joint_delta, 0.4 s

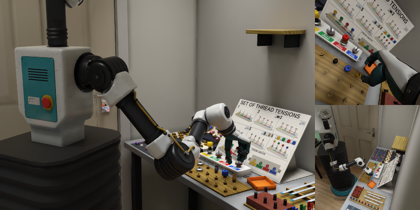R joints 3 39 107 17 -76 38, 455 -448 96, 0 0 -100, 88 -47 0, 36, tips 15 21 124, 24 73 125, 7 72 125, -10 40 64, -21 39 58. Torso joints 422. Base. Camera -954 -916 617, 85 49 -20, 50 -87 -1

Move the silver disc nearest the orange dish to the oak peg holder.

R574470467506469433501i500501500m500500500r500500501l500500500 B500500500
